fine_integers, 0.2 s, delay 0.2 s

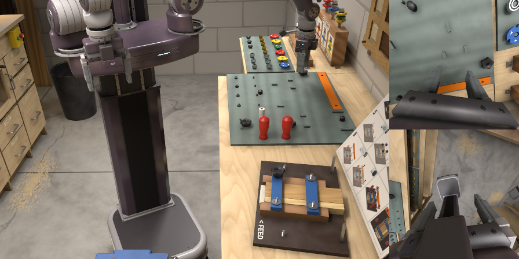R 320 -138 1162, 0 0 -100, 0 -100 0, 94. L 111 654 957, 0 0 -100, -63 78 0, 57. Base. Camera 1322 -286 1630, -78 30 -54, 39 92 -4
32049,-13812,116197,31411,2,-22,9400,11112,65364,95721,-10479,29593,13,5683,0,0,0

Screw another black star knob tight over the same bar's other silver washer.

32036,-13796,116196,31403,1,-15,9400,4246,71248,94692,-16063,27028,111,5683,0,4,0
